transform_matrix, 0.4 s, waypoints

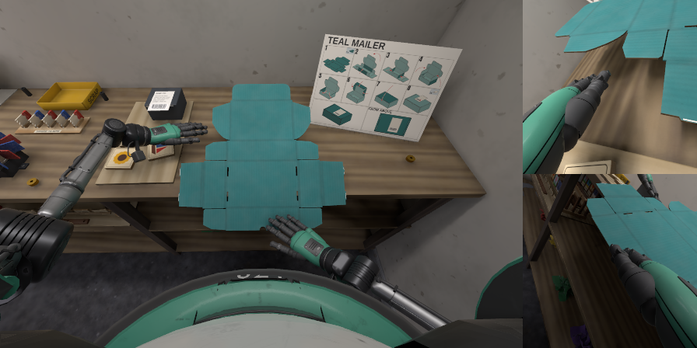R 241 -96 794, 17 18 -97, 69 68 25, 30, tips 55 104 74, 27 143 97, 4 153 102, -17 145 97, -40 124 84. L 571 259 876, 15 -22 -97, -57 78 -26, 29, tips 55 -104 74, 27 -144 97, 4 -153 102, -17 -145 98, -39 -120 89. Base. Head -1 55. Camera 79 -1 1438, 57 -1 -82, -2 -100 0
right matrix: -0.699 0.694 0.170 0.241 0.715 0.676 0.177 -0.096 0.008 0.245 -0.969 0.794; gripper: 0.030; thumb: 0.055 0.104 0.074; index: 0.027 0.143 0.097; middle: 0.004 0.153 0.102; ring: -0.017 0.145 0.097; little: -0.040 0.124 0.084
left matrix: -0.807 -0.571 0.149 0.571 -0.590 0.778 -0.215 0.259 0.007 -0.262 -0.965 0.876; gripper: 0.029; thumb: 0.055 -0.104 0.074; index: 0.027 -0.144 0.097; middle: 0.004 -0.153 0.102; ring: -0.017 -0.145 0.098; little: -0.039 -0.120 0.089
base: 0.000 0.000 0.000
head: -0.020 0.955

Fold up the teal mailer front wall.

right matrix: -0.699 0.696 0.167 0.241 0.715 0.677 0.175 -0.096 0.009 0.242 -0.970 0.794; gripper: 0.029; index: 0.026 0.143 0.097; little: -0.040 0.125 0.083
left matrix: -0.807 -0.571 0.150 0.576 -0.591 0.778 -0.215 0.251 0.007 -0.262 -0.965 0.859; gripper: 0.030; thumb: 0.056 -0.103 0.075; index: 0.026 -0.144 0.097; little: -0.040 -0.121 0.087
